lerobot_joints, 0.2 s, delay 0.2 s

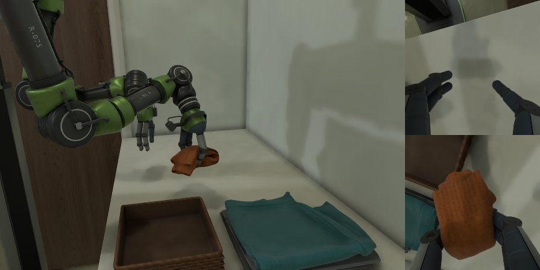R joints -37 6 99 -42 -108 -93, 449 -33 146, 0 -1 -100, -46 89 0, 14, tips 0 -16 146, 12 14 147, -12 15 147. L joints -15 -24 125 -40 -95 -100, 320 231 127, 0 0 -100, 34 94 0, 72, tips 0 45 146, 12 -44 146, -12 -44 147. Torso joints 723. Base. Camera 310 -865 469, 19 94 -28, 98 -20 -3
{"right_j1.pos": -36.8, "right_j2.pos": 6.3, "right_j3.pos": 98.9, "right_j4.pos": -42.0, "right_j5.pos": -107.7, "right_j6.pos": -92.9, "right_grip.pos": 11, "right_thumb_x.pos": 0.0, "right_thumb_y.pos": -16.2, "right_thumb_z.pos": 145.7, "right_index_x.pos": 11.5, "right_index_y.pos": 14.5, "right_index_z.pos": 146.7, "right_middle_x.pos": -11.5, "right_middle_y.pos": 14.5, "right_middle_z.pos": 146.8, "left_j1.pos": -14.8, "left_j2.pos": -24.4, "left_j3.pos": 124.5, "left_j4.pos": -39.8, "left_j5.pos": -94.8, "left_j6.pos": -100.3, "left_grip.pos": 57, "left_thumb_x.pos": 0.0, "left_thumb_y.pos": 45.1, "left_thumb_z.pos": 145.8, "left_index_x.pos": 11.5, "left_index_y.pos": -44.2, "left_index_z.pos": 146.5, "left_middle_x.pos": -11.5, "left_middle_y.pos": -44.1, "left_middle_z.pos": 146.8, "t1.pos": 722.5, "forward.pos": 0.0, "left.pos": 0.0, "turn_left.pos": 0.0}

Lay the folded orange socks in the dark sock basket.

{"right_j1.pos": -36.7, "right_j2.pos": 6.3, "right_j3.pos": 98.9, "right_j4.pos": -42.0, "right_j5.pos": -107.7, "right_j6.pos": -92.9, "right_grip.pos": 9, "right_thumb_x.pos": 0.0, "right_thumb_y.pos": -14.2, "right_thumb_z.pos": 145.0, "right_index_x.pos": 11.5, "right_index_y.pos": 12.7, "right_index_z.pos": 146.3, "right_middle_x.pos": -11.5, "right_middle_y.pos": 12.5, "right_middle_z.pos": 146.1, "left_j1.pos": -14.8, "left_j2.pos": -24.3, "left_j3.pos": 124.5, "left_j4.pos": -39.8, "left_j5.pos": -94.8, "left_j6.pos": -100.3, "left_grip.pos": 58, "left_thumb_x.pos": 0.0, "left_thumb_y.pos": 45.4, "left_thumb_z.pos": 145.8, "left_index_x.pos": 11.5, "left_index_y.pos": -44.5, "left_index_z.pos": 146.5, "left_middle_x.pos": -11.5, "left_middle_y.pos": -44.7, "left_middle_z.pos": 146.8, "t1.pos": 722.5, "forward.pos": -7.0, "left.pos": -10.9, "turn_left.pos": -2.9}
